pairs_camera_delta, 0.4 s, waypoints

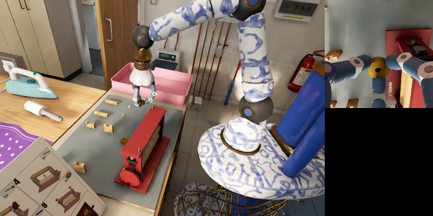R -83 -28 750, -8 79 61, 61 52 -60, 21, tips 0 -19 146, 16 8 146, -16 9 146. Base. Camera 621, 8 -80 -60

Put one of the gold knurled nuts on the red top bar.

position x=+44 y=-11 z=-53 rotation rx=+1.3 ry=-18.3 rz=-14.7 grip=-15 thumb thumb_x=+0 thumb_y=+11 thumb_z=-5 index index_x=-15 index_y=-7 index_z=-8 middle middle_x=+16 middle_y=-9 middle_z=-9
